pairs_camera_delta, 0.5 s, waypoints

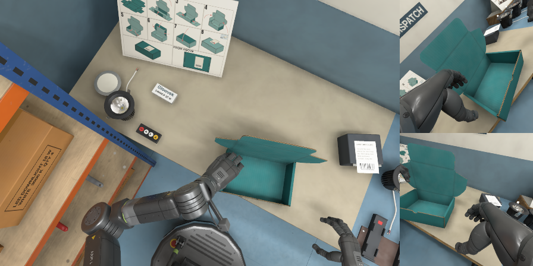R 376 314 818, -39 -11 91, 35 -94 4, 70, tips 15 4 124, 21 89 125, 4 89 125, -13 90 121, -27 90 109. L 89 130 842, 12 11 99, -74 67 2, 74, tips 15 -2 124, 21 -92 125, 4 -91 125, -13 -92 122, -27 -92 108. Base. Camera 1762, 1 -22 -97

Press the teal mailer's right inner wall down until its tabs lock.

R: position x=+0 y=+0 z=+0 grip=+1 thumb thumb_x=+0 thumb_y=+0 thumb_z=+0 index index_x=+0 index_y=+0 index_z=+0 middle middle_x=+0 middle_y=+0 middle_z=+0 ring ring_x=+0 ring_y=+0 ring_z=+0 little little_x=+0 little_y=+1 little_z=+0 | L: position x=-4 y=+23 z=+6 rotation rx=+3.1 ry=-0.3 rz=-8.3 grip=-10 thumb thumb_x=+0 thumb_y=-4 thumb_z=+0 index index_x=+0 index_y=+5 index_z=+0 middle middle_x=+0 middle_y=+4 middle_z=+0 ring ring_x=+0 ring_y=+5 ring_z=+0 little little_x=+0 little_y=+3 little_z=+1 | base forward=+0 left=+0 turn_left=+0.0
